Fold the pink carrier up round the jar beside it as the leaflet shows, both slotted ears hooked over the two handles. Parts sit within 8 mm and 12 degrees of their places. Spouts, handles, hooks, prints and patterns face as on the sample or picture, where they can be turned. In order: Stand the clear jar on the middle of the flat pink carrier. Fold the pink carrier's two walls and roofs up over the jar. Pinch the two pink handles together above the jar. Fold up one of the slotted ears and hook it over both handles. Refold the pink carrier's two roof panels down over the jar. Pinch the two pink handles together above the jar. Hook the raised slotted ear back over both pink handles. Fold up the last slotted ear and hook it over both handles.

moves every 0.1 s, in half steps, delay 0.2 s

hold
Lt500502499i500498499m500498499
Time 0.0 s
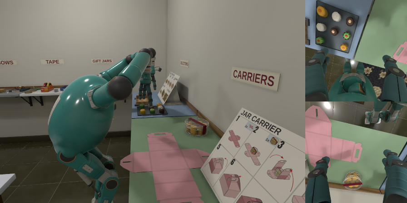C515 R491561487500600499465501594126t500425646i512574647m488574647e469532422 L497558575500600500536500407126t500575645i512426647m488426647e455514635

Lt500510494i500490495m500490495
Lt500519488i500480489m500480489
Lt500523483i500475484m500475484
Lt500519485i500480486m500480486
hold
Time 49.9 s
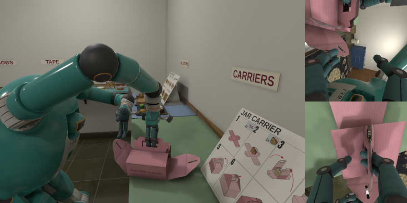C515 R500592425499600496474496403020t500480645i512517646m488518646e468505366 L464580433497529405499404471085t500552645i512449647m488450647e436578556

L531498480500494500500
L531500488
Ri500503501 L526500492
L518500497500498500500
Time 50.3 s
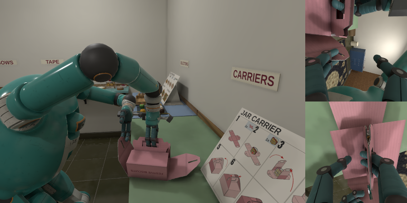C515 R500592425499600496474496403020t500480645i512517646m488518647e468505366 L470579428500529404500404471085t500552645i512450647m488449647e441577551

L510502499
hold
hold
Ri500504501 L500500502
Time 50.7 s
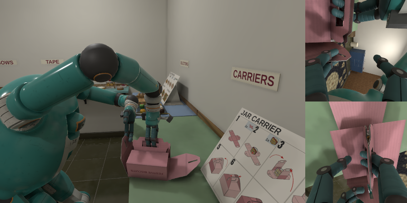C515 R500592425499600496474496403020t500480645i512517646m488518647e468505366 L473579427501529404501404471084t500552645i512450647m488450647e442578550

L499500510
R500500500i500505501m500499499 L497500522
R500498500504498500500 L498500534
R500496500506498498500t500497500i500509501m500502499 L499500540
R498494498514494497500m500503500 L497500542
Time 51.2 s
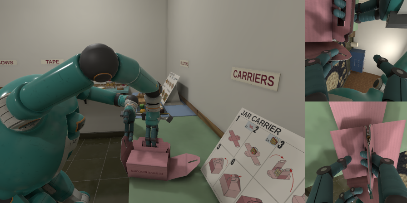C515 R500592425499600497474497403020t500480645i512518646m488518646e467505366 L472579431501529404501404471085t500552645i512450647m488450647e439578553

R498488496522492495500t500495500i500511501m500505500 L499498546500502500500
R497484490528490494500i500510501m500505500 L503498552502504500500
R497480488532492494500t500495500i500511500m500506500 L510498555502508500500
R497478484534496494500t500495500i500511500m500507500 L518496555502510500500
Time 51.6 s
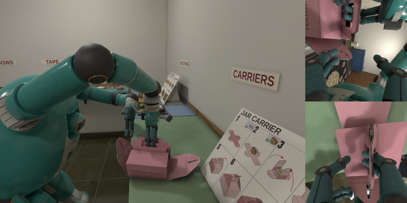C515 R499590425502600509479509403030t500476645i512524647m488523646e464506356 L472579440500529404501404471085t500552645i512449647m488450647e433578559

R497478482536498494500t500495500i500510500m500507500 L529494552502510500500
R495476478536498494500t500495500i500511500m500507500 L541494545504512500500
R495474478536500494500t500494500i500510500m500507500 L550494533504512500500
R494476476536500494500t500494501i500510500m500507500 L555492518504510500500
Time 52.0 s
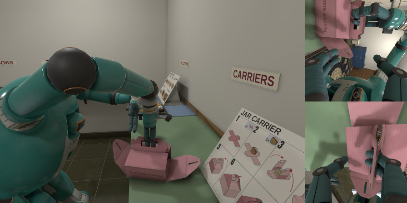C515 R499585422506594534484535408044t500471645i512533646m488531646e456510339 L476578452494531405498405469085t500552645i512449647m488450647e431577560

R494476476538500494500t500494501i500509500m500507500 L555492508504510500500
R494478474538500494500t500495500i500507499m500506499 L544494501502508500500
R494478472536500494500t500494499i500507499m500507499 L530496498502506500500
R494478472536500494500t500495500m500502500 L516498499
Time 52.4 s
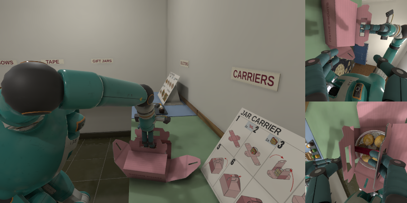C515 R497579418511580559486560421059t500464646i512542646m488539646e445517324 L488576456486533407495406467085t500552645i512449647m488450647e439575554

R494478472534500494500t500494500i500506500m500501501
R494482468532500496500i500503500
R492484464528500496500t500496500i500503501m500501501
R491490458522500495500
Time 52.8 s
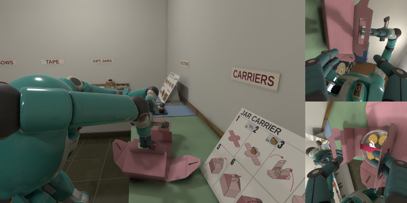C515 R496574412514562577490578439070t500458646i512548646m488544646e434522316 L491575456484534407495406466085t500552645i512449647m488450647e441574552

R491494458516500495500i500501501
R494498472i500499500
Ri500498500
R500500500500498502500i500498500m500499499e502510498
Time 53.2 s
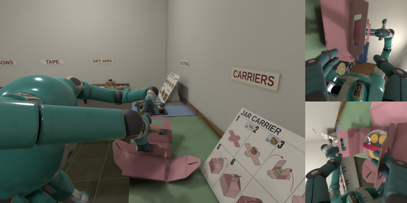C515 R494572404516549585492587451074t500455646i512548647m488545647e426523312 L491576456484534407495406466085t500552645i512449647m488450647e441574552

Ri500498500e502516496
Ri500498500
Ri500498500
Re500514496
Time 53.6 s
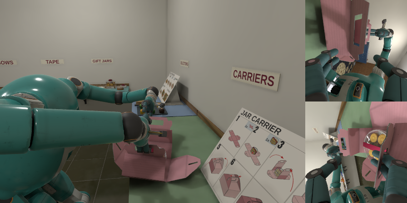C515 R494571404515549586492587451073t500455646i512546647m488544646e426525311 L491575456484534407495406466085t500552645i512449647m488450647e441574553

Ri500498500
Re498512496
Re498514496
L500500500
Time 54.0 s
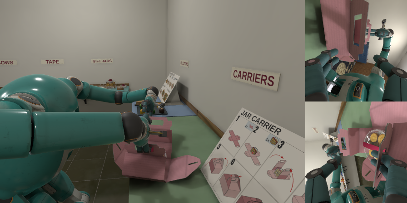C515 R494571404515549586492587451071t500455646i512544647m488544646e426527310 L491576456484534407495406466085t500552645i512449647m488450647e441574552

Ri500501500m500500501e500518496
hold
Re500522496
Rm500501500e498526494
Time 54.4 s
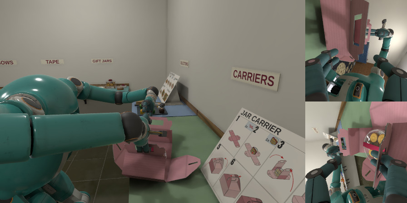C515 R494571404515550586492587451071t500455646i512543647m488544646e426531310 L491575456484534407494406466085t500552645i512449647m488450647e441574553

Re498528494
Re498530494
Re502538496
R500500502e500542496
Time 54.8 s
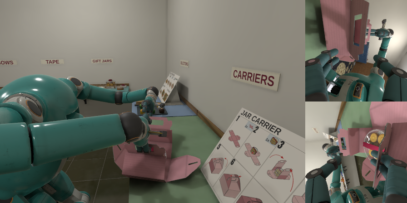C515 R494571404515550586492587451072t500455646i512544647m488544647e426537309 L491575456484534407495406466085t500552645i512449647m488450647e441575553

Re502542498
Re504548500
Re502554500
R500500500502500500500e504556504
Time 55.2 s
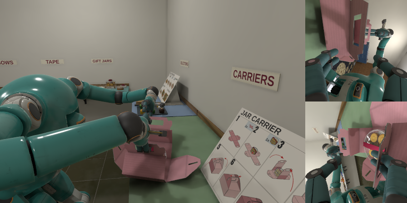C515 R494571404515550585492587451072t500455646i512544647m488544647e426546308 L491576456484534407495406466085t500552645i512449647m488450647e441575553

Re502564506
Rt500498500i500502500m500502500e505566510
R497500486504500500500e492560507
R494500466508500499500e474546498
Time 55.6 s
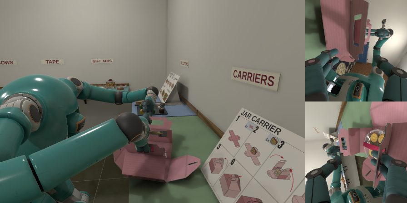C515 R494571404515549586492587452072t500455646i512544647m488544647e427559309 L491575456484534407495406466085t500552645i512449647m488450647e441574553

R492498462508500497500m500502500
R494498472506500498500
R497500486i500501500
R500500496m500502500
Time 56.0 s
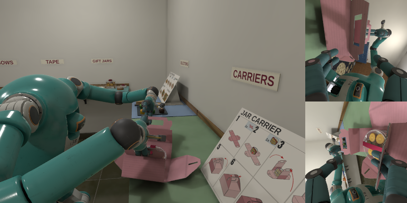C515 R493571397516545588493589456075t500453646i512545647m488545647e422566309 L491576456484534407495406466085t500552645i512449647m488450647e441575552

hold
Ri500501500
hold
Rm500502499
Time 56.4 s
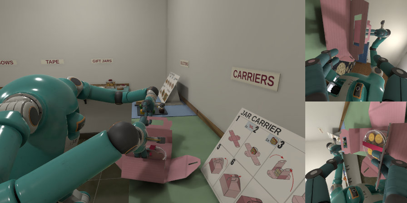C515 R493571396516544588493590457076t500453646i512546647m488546647e421566309 L491576456484534407495406466085t500552645i512449647m488450647e441575553

hold
R498498494506500500500
R497494486512502497500
R495492478518502497500
R494490472520504497500m500501500
R492492464518504497500
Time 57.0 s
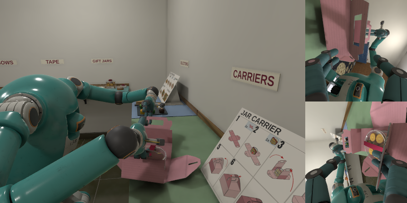C515 R492569394517537591494593464076t500453646i512547647m488547646e418571309 L491576456484534407495406466085t500552645i512449647m488450647e441575553

R489496457514502497500
R489502453510500497500m500501501 L500500498
R489508449506500500500 L500502496
R489510447 L501502492500502500500
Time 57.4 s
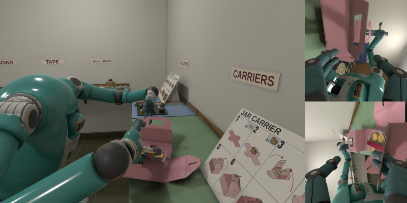C515 R490568385520526594495597474076t500453646i512547647m488547646e411577309 L491576456484534407495406466085t500552645i512449647m488450647e441575552

R489514447i500499499 L501502490
R489520453496500500500m500499500 L501502488500502500500
R489524459494500500500i500499500 L501504490500504500500
R495526480494500500500 L501502490
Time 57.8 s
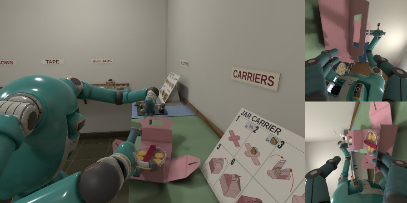C515 R488571374520526595495597475076t500453646i512546646m488547647e405579309 L491576454483534407494406467085t500552645i512449647m488450647e442575551

R500526506494500502500 L501502490500502500500
R504520528492500503500 L500502494
R507512542492500501500 L500502498
R509506540494500500500
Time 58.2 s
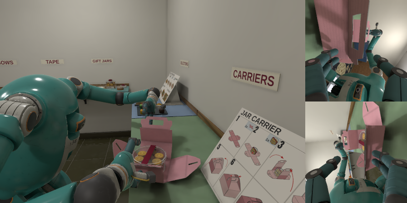C515 R487577374520531593494595470076t500453646i512546647m488547647e404579308 L491577452481534408494406467085t500552645i512449647m488450647e444575549

R506502530496500502500
R503498516 L500500498
R500498506498500500500
hold
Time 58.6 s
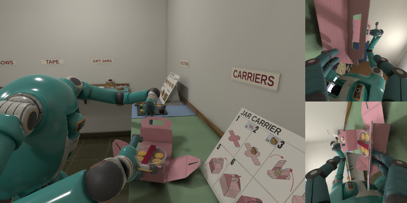C515 R489577380519534592493594467076t500453646i512546647m488547647e407577308 L491577452481534408494406467085t500552645i512449647m488450647e444575549

hold
R502502506 L500500498
R503502514 L500500494
R506498526 L497500486
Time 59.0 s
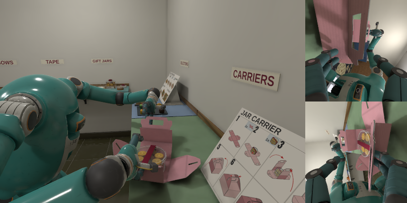C515 R489577381519534592493594466076t500453646i512546647m488547647e408577308 L491577452481534408494406467085t500552645i512449647m488450647e444575549

R508494538 L495498478500502500500
R509492550498500500500 L494496468
R512494557494500500500 L491498458
R512496561490500503500 L489500449
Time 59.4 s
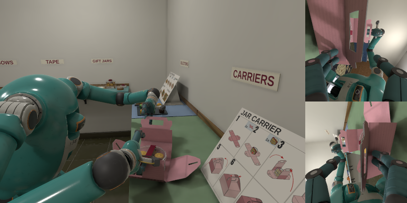C515 R490577388519535592493594466076t500453646i512546647m488547647e412576309 L490576447481534408493406467085t500552645i512449647m488450647e446575547

R514500563486500503500 L488502445
R512506563482500503500 L488504445
R512510561480500503500 L488510447
R512514555478500505500 L491514452
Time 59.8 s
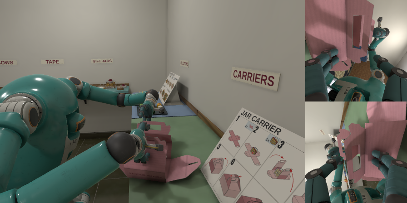C515 R493577402518545588491590456076t500453646i512546647m488546647e422569310 L488577436480534408493406467085t500552645i512449647m488450647e449576541

R511518549476500506500i500499500 L491518460
R509520542472500506500t500503500i500497500m500497500 L494516470
R506520534470500506500t500507500i500494500m500495500 L495514478
R504516526468500506500t500512499i500491499m500491499 L497508488
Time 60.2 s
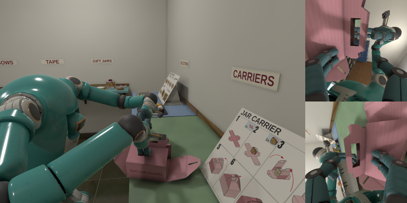C515 R495581413516561578488580441075t500453646i512545647m488546647e436562314 L486580427480534408493406467085t500552645i512449647m488450647e451578536

R503512518466500506500i500492499 L500506494
R503510514464500508500t500497500i500502500m500502500
R503510512464502508500t500495501i500503501m500503501
R503510510466500508500m500504501
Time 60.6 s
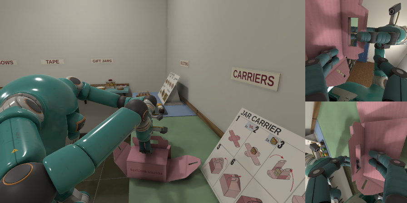C515 R496585416512579560485561423057t500463645i512537646m488538646e448557322 L485581425481534408493406467085t500552645i512450647m488450647e451579535

R501510508466500506500t500499500i500499500m500501500
R501510508466500506500t500501500i500499500
R501510510466498506500t500503500i500497500m500497500e543442543
R499510512472498506500t500503500e530396532
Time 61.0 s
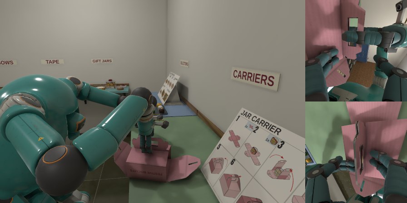C515 R496587418508592538481539410065t500458646i512540647m488541647e459554332 L485581425481534408493406467085t500552645i512450647m488450647e451579535

R500506504480500503500t500508499i500494500m500493500e514378523
R500506498484502503500t500513498i500490499m500490499e505396522
R500506498486502505500t500499500i500501500m500499500e506416530
R500506502482500505500t500497500i500501500m500501500e509420542 Le500492504
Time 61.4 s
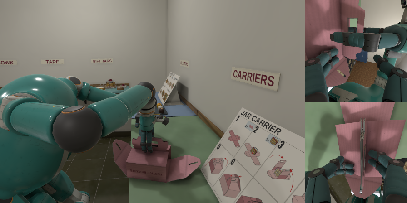C515 R496589419505598521481522404052t500466645i512535647m488535646e463532338 L485581425481534408493406467084t500552645i512450647m488450647e451579535

R500508502474500506500e514418561 Le500492504
R502508502472500506500i500502500m500501500e514430567
R502510500478500503500e512456553
R502506498486500501500e506474536
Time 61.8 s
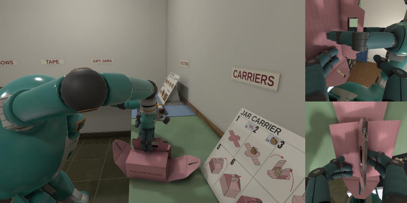C515 R496590419501600505480505402056t500463645i512536646m488536646e465515349 L485581425481534408493406467084t500552645i512450647m488450647e451578535

R500502498494500500500
Ri500499500 Li500499499
hold
hold
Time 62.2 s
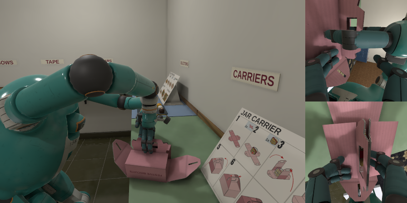C515 R497591418500600498480498402056t500463645i512537646m488536646e466512354 L485581425481534408493406467084t500552645i512450647m488450647e451578535

hold
R500502500t500501500i500499500m500499500 L500502500i500500501
Rt500505500i500496500m500496500 L500504500
R500504498498500500500t500509499i500493499m500493499 L500506498m500499500
R502504498498502500500t500509499i500493499m500493499 L500508498
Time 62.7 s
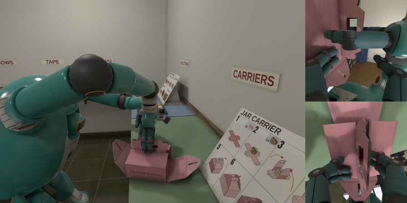C515 R497591418500600498480498402056t500463645i512536646m488536646e466512354 L485581425481534408493406467084t500552645i512450646m488450647e451578535

R502504498498502502500t500512498i500490499m500490499e500494506 L500508498
R500504498e498490506 L500506500
R500504498t500509498i500491499m500491499 L500504500
R500506496t500506499i500493499m500493499 L500504500
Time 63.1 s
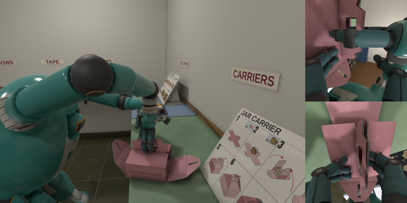C515 R497592418499600497479497402036t500475644i512528646m488528646e466511355 L485583425481534408493406467084t500552645i512450647m488450647e451579535

Rt500507499i500492499m500492499
R500504498t500503500i500495500m500495500
Rt500504499i500496499m500495499 L500502500i500498499
R500504498t500500501i500499500m500499500 Lm500498499
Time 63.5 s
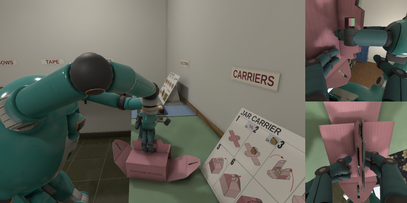C515 R497592417499600497479497402019t500483642i512520645m488520645e466511355 L485583425481534408493406466084t500552645i512450647m488450647e451579535

R500504498t500502500i500498500m500498500 L500498504
R500504498t500503500i500497500m500497500 L501494510
R500504498t500505499i500495500m500495500 L501490520m500498500
R500504498t500503500i500496500 L502488532m500499500
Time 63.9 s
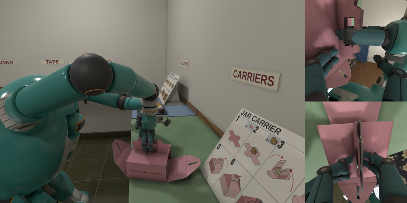C515 R496593417499600497479497402015t500485643i512517645m488517645e466511354 L485583425481534408493406466085t500552645i512449646m488449646e451579536

Rt500505499i500495499m500495499 L495490550i500501500m500501500
R500504500 L486496563
R500504500t500506498i500495499m500495499 L474504566502502500500
Ri500495499m500495499 L460510563
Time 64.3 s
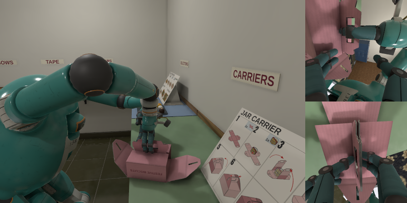C515 R496594416499600497479497402007t500489642i512513644m488513644e466511354 L485581434481534408493406467085t500551645i512449646m488449646e447578543

R500502498t500505499 L445516554
Rm500496499 L436522540500500500500
Ri500497499 L432526527
Rt500505499i500496499m500495499 L433526518
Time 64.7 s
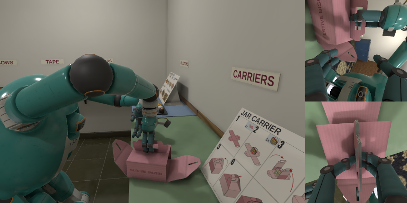C515 R496594416499600497479497402001t500492642i512510644m488510644e466512354 L475584447480535408493406466085t500551645i512449646m488449646e436580555

Ri500495499 L447520510
L462514504
Rt500506498i500494499m500494499 L480508501
Ri500494498m500494498
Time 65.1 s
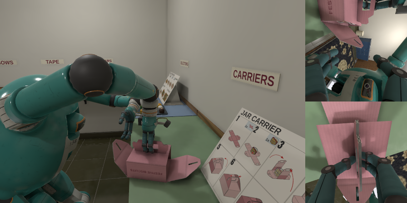C515 R496594416499600497479497402000t500492643i512510645m488510645e466512354 L462588450481535408493406466085t500551645i512449646m488449646e427582561

Rt500507497m500493498
Ri500493498
hold
hold
R500500502498500500500 L497500482
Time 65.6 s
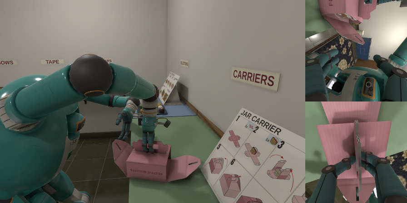C515 R496594416499600497479497402000t500492643i512509645m488509645e466512354 L461589450480535408493406466085t500551645i512449646m488449646e427582561

R500500502496500500500e501488514 L493498460
R500502502494500500500 L490498443
R500500504494500500500 L490498433
L492494432
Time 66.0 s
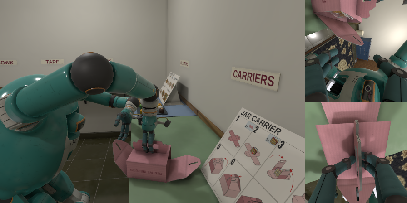C515 R496594416499600494479494402000t500492643i512509645m488509645e466510356 L459589443480535409493406466085t500551645i512449646m488449646e431583558

R500500502496500502500 L498488438502498500500
R500502502 L513482453502496498500
R500502502498500500500 L526474468500494500500
L537472482500492500500
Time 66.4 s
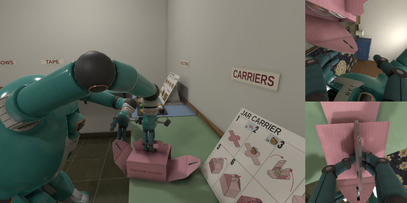C515 R497594417498600491479491403000t500492643i512509646m488509645e467510359 L459586429481536409493407465085t500551645i512449646m488449646e440582549

L541470487500492500500
L541476489500492500500
L538482492500494500500i500500501m500500501
L530488494
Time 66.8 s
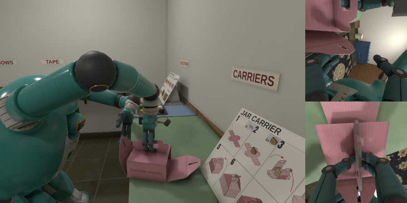C515 R497594417499600491479491403000t500492643i512509646m488509645e467510359 L468581426486536408495407464085t500551645i512449646m488449646e445579545

L520492495500498500500
L510496497
Li500501500
Li500502500
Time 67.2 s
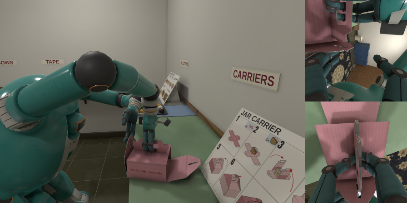C515 R497594417499600491479491403000t500492643i512509646m488509645e467510359 L473579425488536408496407464085t500552645i512449647m488449647e447577543

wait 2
Re498492506 L502500500
R500502502 L504500500e500494502
L506500500e502494502
R500500504 L508500499
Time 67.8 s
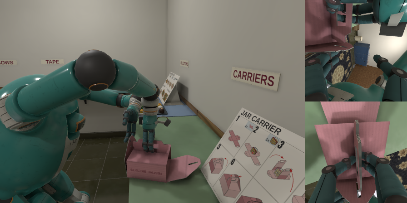C515 R497594417499600491479491403000t500492643i512509646m488509645e467509360 L473579425488536407496407464085t500552645i512450647m488449647e447577543

L512502497
L516498495
L518498495
L518498495i500499500
